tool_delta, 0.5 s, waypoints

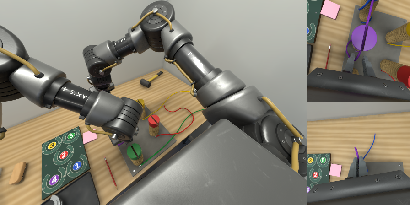R -295 425 433, -36 87 33, 68 0 73, 5. L -140 484 218, -22 93 31, 81 0 59, 24. Base. Camera 1427, 0 74 67, 100 0 0

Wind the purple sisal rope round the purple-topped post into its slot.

R490573535499501502496 L532461435497498506508 B500500500
